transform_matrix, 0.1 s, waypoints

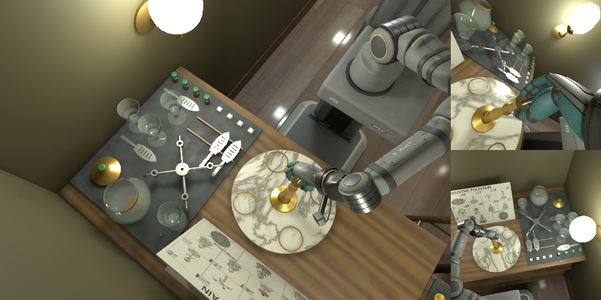R 493 7 233, 2 1 -100, -24 -97 -1, 25, tips 12 19 104, 20 57 105, 5 58 105. Base. Camera 771 -11 1044, -27 -21 -94, -61 79 0
matrix: 0.972 -0.236 0.015 0.493 -0.237 -0.972 0.011 0.007 0.012 -0.014 -1.000 0.233; gripper: 0.025; thumb: 0.012 0.019 0.104; index: 0.020 0.057 0.105; middle: 0.005 0.058 0.105
base: 0.000 0.000 0.000

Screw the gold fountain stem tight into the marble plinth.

matrix: 0.543 -0.840 0.001 0.493 -0.840 -0.543 -0.002 0.007 0.003 0.001 -1.000 0.233; gripper: 0.011; thumb: 0.014 0.035 0.100; index: 0.019 0.051 0.103; middle: 0.006 0.048 0.103
